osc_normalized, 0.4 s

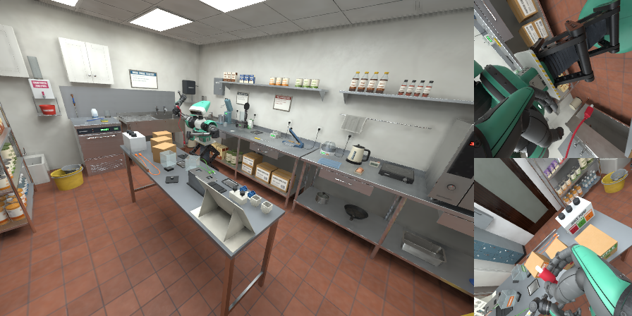R 301 -119 1376, 34 87 -36, 74 -49 -47, 16, tips 15 29 124, 24 61 125, 5 59 125, -10 43 56, -22 42 51. L 245 31 1009, -7 -96 -27, 90 -17 40, 36, tips 15 -21 125, 24 -72 125, 7 -72 125, -10 -40 66, -22 -39 60. Base. Camera 1372 1922 1679, -68 -62 -38, -70 71 9

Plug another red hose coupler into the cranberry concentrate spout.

[-0.022, 0.018, 0.046, 0.023, -0.028, 0.003, 0.98, 0.000, 0.000, 0.000, 0.000, 0.000, 0.000, 0.000, 0.000, 0.000, 0.000, 0.000, 0.000, 0.000, 0.000, 0.000, -0.077, -0.174, -0.192, -0.178, 0.233, 0.347, 0.26, 0.000, 0.000, 0.000, 0.000, 0.000, 0.000, 0.000, 0.000, 0.000, 0.000, 0.000, 0.000, 0.000, 0.000, 0.000, 0.000, 0.000, 0.000]
